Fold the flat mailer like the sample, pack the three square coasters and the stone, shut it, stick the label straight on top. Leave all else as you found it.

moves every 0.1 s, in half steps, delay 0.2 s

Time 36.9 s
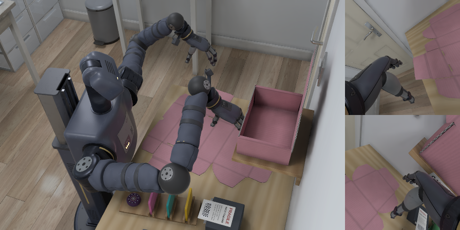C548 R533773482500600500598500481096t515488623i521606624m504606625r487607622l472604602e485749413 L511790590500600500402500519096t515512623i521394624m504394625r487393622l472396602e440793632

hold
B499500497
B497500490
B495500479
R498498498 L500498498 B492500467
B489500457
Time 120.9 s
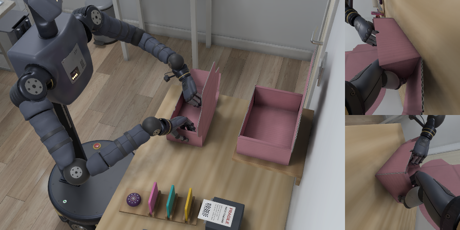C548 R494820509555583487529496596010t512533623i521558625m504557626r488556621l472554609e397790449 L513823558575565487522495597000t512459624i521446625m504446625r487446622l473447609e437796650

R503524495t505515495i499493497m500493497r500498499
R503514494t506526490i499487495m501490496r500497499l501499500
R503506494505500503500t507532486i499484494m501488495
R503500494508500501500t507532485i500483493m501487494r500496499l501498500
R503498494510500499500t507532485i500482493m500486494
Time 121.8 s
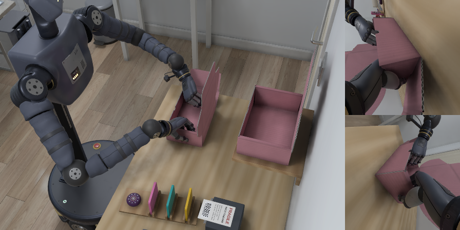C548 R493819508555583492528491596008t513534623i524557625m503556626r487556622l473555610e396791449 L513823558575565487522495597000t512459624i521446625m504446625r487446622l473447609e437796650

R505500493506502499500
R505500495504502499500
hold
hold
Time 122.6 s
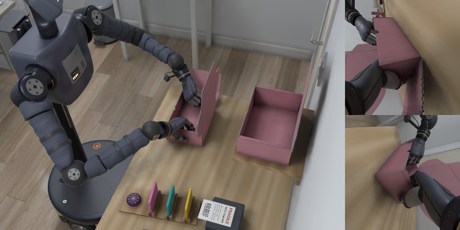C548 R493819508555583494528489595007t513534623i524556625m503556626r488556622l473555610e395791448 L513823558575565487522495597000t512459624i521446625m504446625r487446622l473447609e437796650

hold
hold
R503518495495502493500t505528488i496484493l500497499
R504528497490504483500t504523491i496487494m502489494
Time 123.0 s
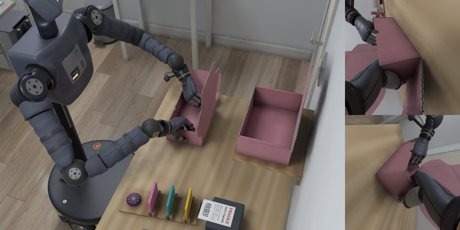C548 R493819508556582489528493596007t513535623i524556625m503556626r488556622l472554610e396791449 L513823558575565487522495597000t512459624i521446625m504446625r487446622l473447609e437796650

R503536495487504482500t503520493i497490495m502490495r500496498
R505544495488502485500t504517495i499492497m501491496
R505554495488502489500t505516495i500494498m500493497r500497499l502499499
R505556495491502493500t505515496r501499500
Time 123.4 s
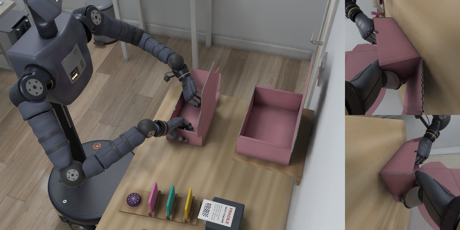C548 R493821508566573483529496596007t511534623i521556624m505555626r487555621l471554610e393793449 L512823558575565487522495597000t512459624i521446625m504446625r487446622l473447609e437796650

R503556494t505514496i500497499m500496498
R503556494496498499500t505513496r500499500
Ri500499500
Rt505513497
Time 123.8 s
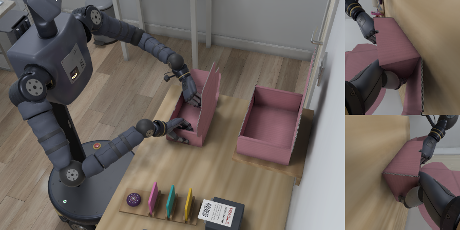C548 R494822508567571479530499595005t511533623i521553623m504553625r488554621l472553609e392795451 L512823558575565487522495597000t512459624i521446625m504446625r487445622l473447609e437796650

hold
Rt505512497
R505548493t504509497m500498499 Lt503489496i500505498m501502499l500501500
R505538493t501503499i500499500m500499500 Lt501496499i500502500m500501500r500501500l500501500
R503526494t500499500i500501500m500501500r500501500l500501500 Lt500501500i500499500m500499500r500499500l500499500
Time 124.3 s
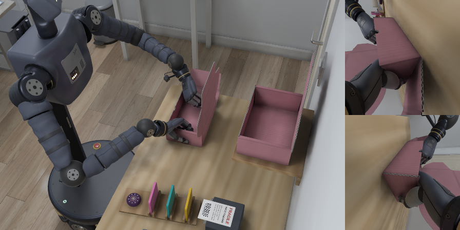C548 R493822508566572479530500595006t511533624i521553624m504553625r487553621l473553609e393795451 L512823558575565487522495597000t512459624i521446625m504446625r487445622l473447609e437796650

R503512494t500498500i500502500m500502500r500503500l500503500 Lt500502500i500498500m499498500r500498500l500497500
R503502495497500492500t500497500i500504500m500503500r500504500l500504500 L507524505t501503500i500496500m500496500r500496500
R504498497500500498500t500496500i500504500m500504500r500505500l500505500 L507492505t501504500i500495500m500495500r500495500l500495500
R504498501503500508500t502489500i500515500m500516500r500514500l500516500 L507456505t502513500i500488500m500489500r500492500l501490500
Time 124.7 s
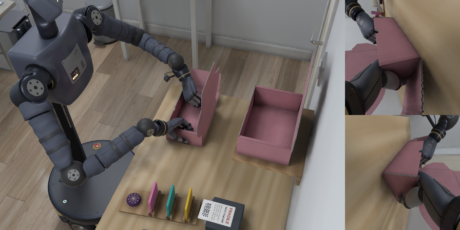C548 R493822508566572479530501595010t511531624i521556624m503555625r487555621l473555609e393795450 L512824558574566488521494598003t511462624i521445625m503444625r487444622l472445609e437796650

R505498503504500516500t503482501i500524501m500528499r500518500l499520501 L506424503t503524499i500482500m500484500r500482500l499481500
R501498506502500518500t503486501i500526500m501522500r500521500l500520501 L501416504498502498500t502522500i500479500m500481500r500483500l500478500
R499498508503500520500i499522499l501512500 L504426518497502506500t501514500m500485500e520470513
R501500508505500522500t502498500i499514498m500501500l501508499 L511442535496504515500r500491500l501490499e517464520
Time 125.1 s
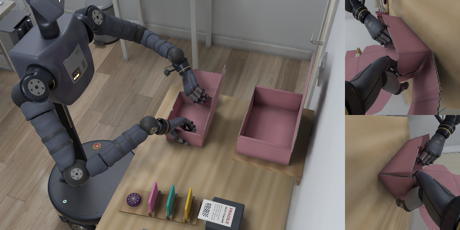C548 R494821509560578479530502595044t513517624i521576625m503576625r487571621l472573610e395793450 L513813559575565487522494597034t514479624i521429625m503430625r487430622l472430610e439793651

R503502508505500522500i500507499 L518462556497506525500
R503502506503500520500i501494501 L520474570498508533500
R501508504502500516500i501489502 L520476574497510535500m501500500
R501514504502500512500 L520478574495510535500
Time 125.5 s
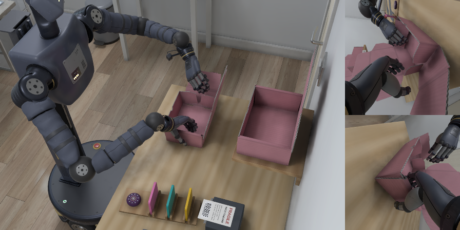C548 R494822510547586482530504595060t515513624i520593624m504582625r487581621l473583609e401790452 L515802568565574483526500597054t514488624i521419625m503418625r487419622l473417609e443785656

R500522502i500495501 L520478574495508537500
R500526500t500504500i500499500r500496500l500496500 L522480574495508537500
R500522500t500508499i500498500m501498500 L524488575492508533500
L525504577488508530500
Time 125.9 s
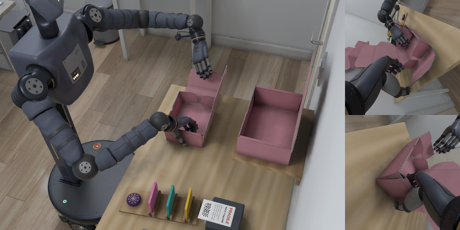C548 R494824511541590483529505595055t515512624i521582626m504582625r487581621l473583609e404789454 L518797584542587476531511594055t515488624i521419625m504418625r487418622l473416609e446777660

Rt501505500 L527528579479504523500
Rt501500500i500499500m500498500 L528544575474502516500
Rt501498501i501500500m499499500 L519536548483500508500
Rt501497500i501501500 L508516517
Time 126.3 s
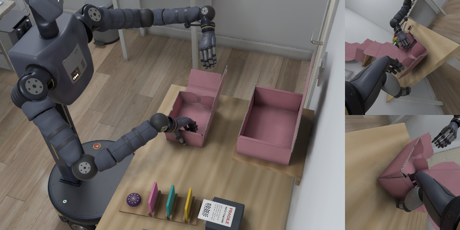C548 R493824511541590484529504596049t515519624i521582625m504582625r487578621l473580609e403790454 L522799600524590463532529590055t515488624i521419625m504418625r487418622l473416609e449775658

Rt500498500
Rr500501500
Rt500499500i501502500
hold
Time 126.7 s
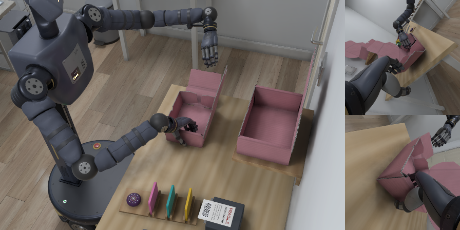C548 R494824511541590484529504596052t515515624i520582625m503582625r487578621l473580609e403790454 L524802604522588458532534589055t515488624i521419625m504418625r487418622l473416609e449777657

Rr500499500 L504502499
Rm501500500 L506502501
Rt500499501
hold
hold
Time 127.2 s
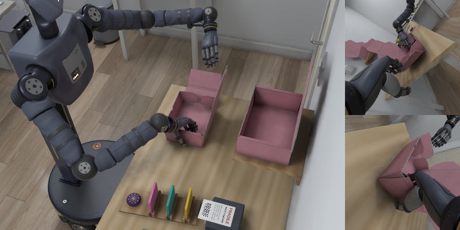C548 R494824511541590484529504596054t515514624i520582625m504582625r487578621l473580609e403790454 L524802604522588459531534589055t515488624i521419625m504418625r487418622l473416609e449777657

Rt500501500 L502502500
Rt501505500i500500501m500499500 L500484498500500498500t500491500i500508500m500508500r500509500l500509500
Rt501507500i500499501m500498500 L499454494503498492500t500488500i500512500m500512500r500512500l500513500
L495446478506494483500t500488500i500512500m500512500r500512500l500512500
Rt500502500i501500500m500499500 L487464451509492477500t501498500i500501500m499500500r500505500l500504500
Rt500499500i501501500 L482490424510492472500t501494499i500503500m500501500r500503500l500502500
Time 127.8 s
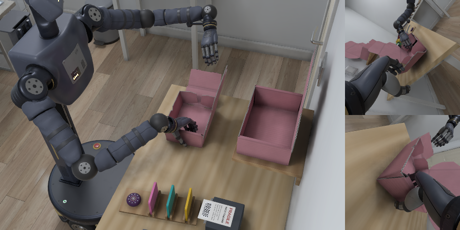C548 R493824511541590484529504596053t515515625i520582625m504582625r487578621l473580609e403790454 L524798603524588459532532589041t515481624i521425625m504425625r487425622l473424609e448776658

L477504408510492468500t501500500i499500500
Rt500498500 L475510403510492468500t500496499i500504499m500504499e486514504
L474512401512492468500t500499500i500502500m500503500
Ri501502501 L477514402512492468500t500497500i500502500m500501500
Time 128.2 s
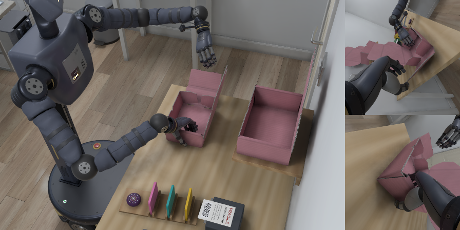C548 R494824511541590484529503596052t515515625i520582625m504582625r487578621l473580609e403790454 L521793589544584468531519593030t515475624i521430625m504429625r487431622l473430609e444777661

Ri501502500 L477518404510492468500t500493499i500504500m500501500
L480532416508492471500t499500500i500501500
L487550435507494475500t500496499i500503499m500503499
Rt501500500m499500500 L492562457506496481500t500504501i500498500m500501500
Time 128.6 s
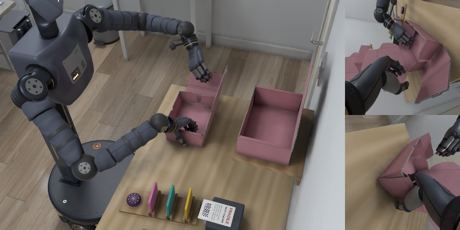C548 R493824511541590484529504596054t514513625i520582625m504582625r487578621l473580609e403790454 L516796569564574479528503596024t516472624i521433625m504432625r487432622l473430609e445781658

L497562476505498489500t500503501
L503556490501498494500m500499501
Rr501500500 L506552497
L506550499
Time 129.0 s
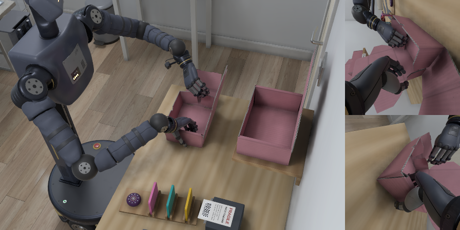C548 R493824511541590484529504596054t515513625i520582625m504582626r487578621l473580609e403790454 L514807559575565485524495597024t515472624i521433625m504433625r487432622l473430609e443789652

Rm501500500 L506548499
L504538499
hold
L502506502
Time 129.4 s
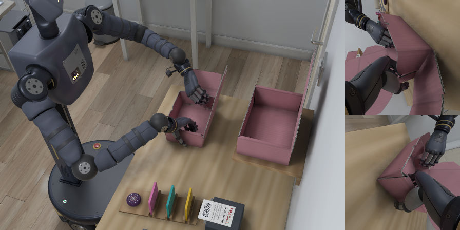C548 R493824511541590484529504596055t515513625i520582625m504582626r488579621l473580609e403790454 L515817558575564485524495597026t515473624i521433625m504432625r487432622l473430609e440793651

hold
hold
Lt500495500i500504500m500505500r500506500l500505500
hold
Lt500495500m500505500r500506500
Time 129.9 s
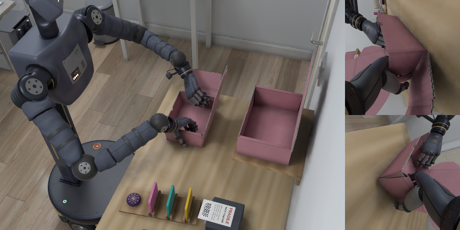C548 R493824511541590484529504596055t515513625i520582625m504582626r488579621l473580609e403790454 L515819558575564485524495597026t515473624i521433625m504432625r487432622l473430609e439793651

Lt500496500i500504500m500505500r500506500l500505500
Lt500496500m500505500r500506500
Lt500496500i500504500m500505500r500506500l500504500
Lt500496500i500504500m500506500r500506499l500504500
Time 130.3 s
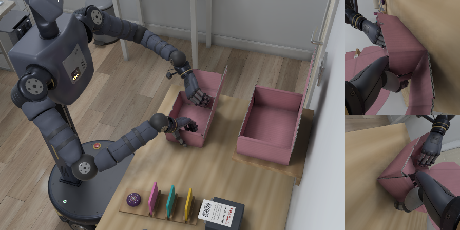C548 R493824511541590484529504596055t515513625i520582625m504582626r488579621l473580609e403790454 L515819558575564485524495597014t515467624i521438625m504439626r487440622l473437609e439793651

Lt500495500i500504500m500505500r500506499l500504500
Lt500495500i500504500m500506500l500504500
Lt500500499i500504501r501500500l500505500
Lt500500499i500504500m500501499
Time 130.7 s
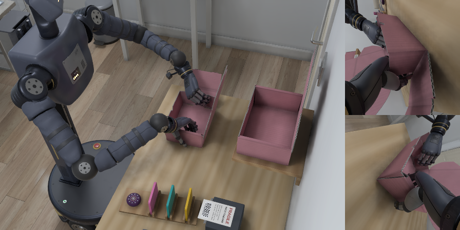C548 R493824511541590484529504596055t515513625i520582625m504582626r488579621l473580609e403790454 L515819558575564485524495597004t515463625i521443625m504446626r487446622l473442609e439793651

Li500506500l500504500
Lt500492499i500502499m500503499r500501499l500505500
Lt501488497i500503498m500504499
Lt501484495i499505496m500506498r500502499l500503500
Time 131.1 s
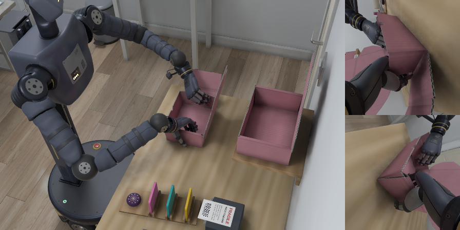C548 R494824511541590484529504596055t515513625i520582625m504582626r488579621l473580609e403790454 L515819558575564485524495597003t515464624i521447626m504447625r488446622l473447609e440793651

Ll500501500
L502506500t501485495m501507497l501502499
L498518500
L496528501i500504499
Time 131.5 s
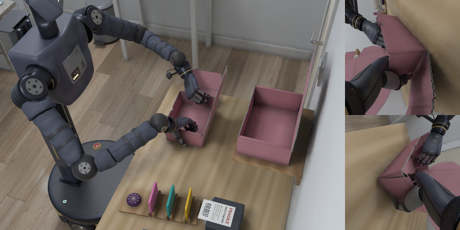C548 R493824511541590484529504596055t515513625i520582625m504582626r488579621l473580609e403790454 L515819558576564485524495597000t515462624i520448624m504447626r488446621l472448610e440793651

L494536503
R502516500 L498542502
L505546503503498504500t505485496l500501500
L505548503t504485495i500504498
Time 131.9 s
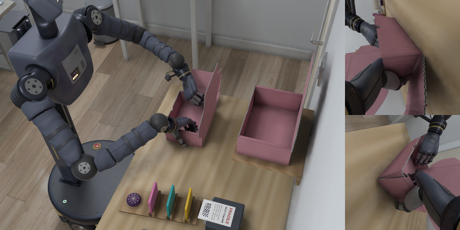C548 R493824511541590484529504596055t515513625i520583625m504582626r488579621l473580609e403790454 L513822558576563484524495597000t513462624i520449624m504448626r488447621l473449609e438794651

hold
hold
Rr499500500
hold
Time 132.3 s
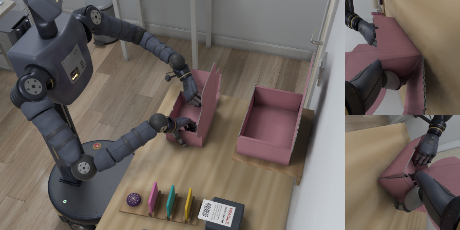C548 R493824511542589484529504596055t515513625i520583625m504582626r488579621l473580609e403790454 L514823557575565486523495597000t512462624i521449624m504448625r488447621l472449609e439794650

Lt502492498i500502500m500503499
Rt500501500 Lt501500500i500500501m500501500r500501500l501500500
Rm500499500 L503538506t500501500i500499500m500498500r500498500l500498500
Lt500502500i500497500m500497500r500497500
L503534504497502492500t501503500i500495500m500496500r500495500l500496500
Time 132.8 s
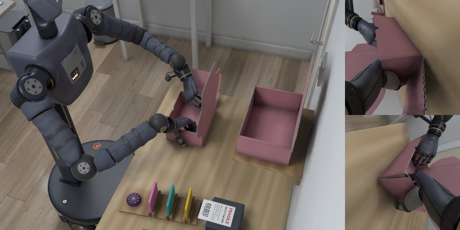C548 R493824511542589484529504596055t515513625i520583625m504582626r487579621l473580609e403790454 L514823557574566486523494597001t512464625i521448625m504448626r488447621l472449610e439794650

L502530502496502488500t502504500i500493500m500493500r500494500l500491500
L506528501494502485500t503504499i500495500r500495500
L506526501494502483500t503503499i500496500
L506526503494502483500i500498501l500496500
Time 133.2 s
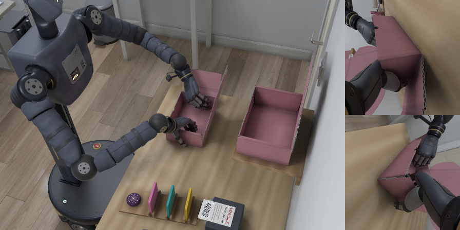C548 R493824511542589484529504596055t515513625i520583625m504582626r487579621l473580609e403790454 L514824557574566486523494597010t513467625i521443624m504442626r488441621l472442610e440794649

L508524501496502484500t502500500
L508524503496502484500r500499501
L508522501494502485500i500499500
L510522501494502485500t500499500
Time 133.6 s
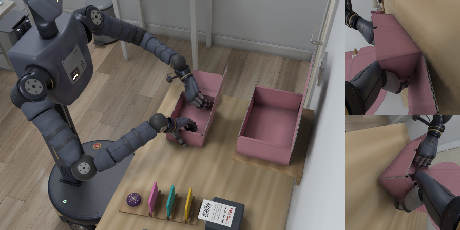C548 R493824511542589484529504596055t515513625i520583625m504582626r487579621l473580609e403790454 L516823557577563486523495597015t516470624i521440625m504440626r488439621l472437609e439795649

L510522501494502485500t500498500
L510522501496500486500
Lt499498500
L506524501497502490500
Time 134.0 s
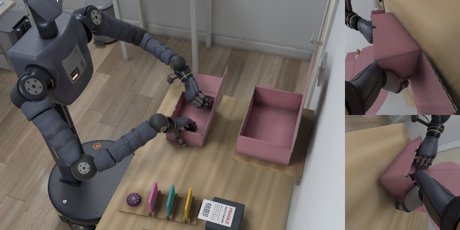C548 R493824511542589484529504596055t515513625i520583625m504582626r487579621l473580609e403790454 L517822557580558484523496597014t516469624i521439625m504440626r488438622l472437609e438795649

hold
hold
Lt499501500i500505500m500506499r500506500l500506500
hold
Li500505500r500506499l500506500
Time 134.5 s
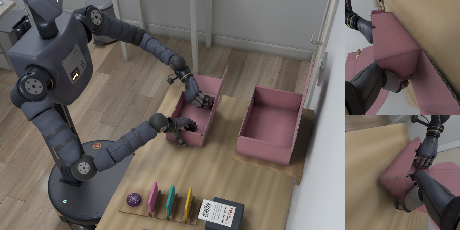C548 R493824511542589484529504596055t515513625i520583625m504582626r487579621l473580609e403790454 L517822557580557484523496597014t515468624i521439625m504440626r488438622l472437609e438795649

Li500505500m500504500r500506499l500506500
Li500505500m500504500r500505500
Lm500502500r500504500l500504500
Lt501493499i500502499m500499500r500503500
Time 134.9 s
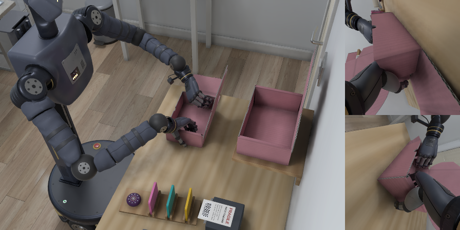C548 R493824511542589484529504596055t515513625i520583625m504582626r487579621l473580609e403790454 L517822557580557484523496597009t515469624i521445626m504446625r488446621l472444610e438795649

Lt501487497i500504498m500500499
Lt502483494i500506496m500502498r500502499
Lr501503499
L505528503499500494500i499504498
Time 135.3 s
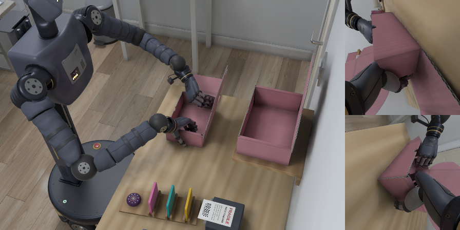C548 R493824511542589484529504596055t515513625i520583625m504582626r487579621l473580609e403790454 L517822557580557484523496597002t515466624i521449625m504447625r487449622l472448610e438795649

L503532504500500498500t501488496
L501536504502500502500
L499538504503500504500r500504498
L499542504503500504500e487512496
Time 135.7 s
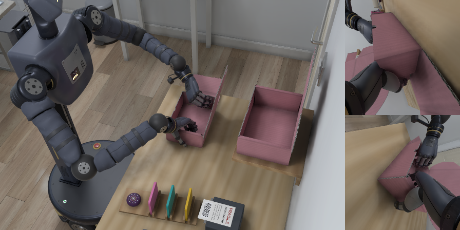C548 R493824511542589484529504596055t515513625i520583625m504582626r487579621l473580609e403790454 L517822557580558484523496597000t515463623i521449624m504448624r488448623l472448610e438795649

L499544504503500506500
L499544504503500504500
hold
hold
